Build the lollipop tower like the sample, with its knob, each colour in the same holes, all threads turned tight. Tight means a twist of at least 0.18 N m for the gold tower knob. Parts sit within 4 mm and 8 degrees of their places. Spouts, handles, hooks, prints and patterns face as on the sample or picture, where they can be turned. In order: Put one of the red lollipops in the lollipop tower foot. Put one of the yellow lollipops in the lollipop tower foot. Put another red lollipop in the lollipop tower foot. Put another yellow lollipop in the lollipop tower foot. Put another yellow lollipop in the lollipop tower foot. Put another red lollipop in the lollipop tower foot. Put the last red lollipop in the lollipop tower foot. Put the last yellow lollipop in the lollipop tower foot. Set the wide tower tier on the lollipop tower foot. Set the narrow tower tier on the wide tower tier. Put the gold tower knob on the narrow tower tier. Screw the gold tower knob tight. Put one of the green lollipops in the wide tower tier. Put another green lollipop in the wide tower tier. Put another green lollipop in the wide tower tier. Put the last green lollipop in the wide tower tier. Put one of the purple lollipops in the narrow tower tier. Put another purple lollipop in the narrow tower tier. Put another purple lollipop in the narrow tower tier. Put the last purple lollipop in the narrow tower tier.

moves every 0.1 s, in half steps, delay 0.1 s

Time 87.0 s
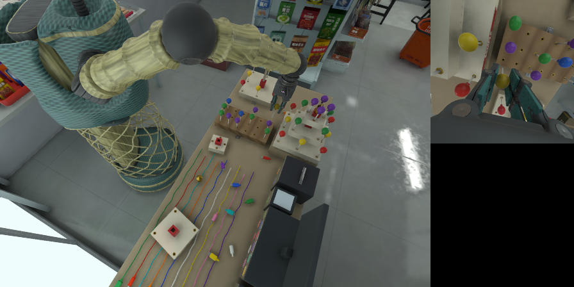C559 R572678409500600501410500544023e484562353

R521446579
R521454574
R520466565500500500500
R517478558497500499500
R517488560
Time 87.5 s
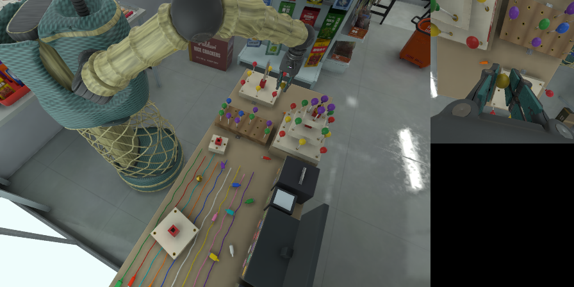C559 R578666430500600499410500544023e487560369

R517494565
R519500564e521518548
R518504559e520520544
R514510548499500498500e517520539
R510516539e514518534
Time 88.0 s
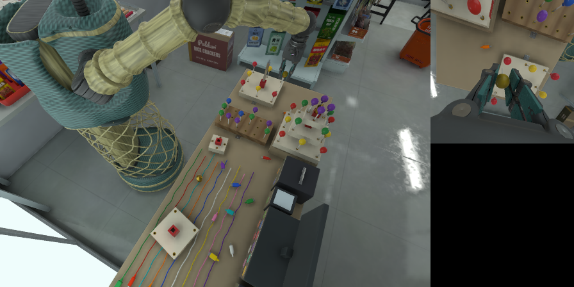C559 R583664446500600498410501544023e492563383

R509532537500500500500
R513546539
R512558542
R510562543499500498500
R508554535
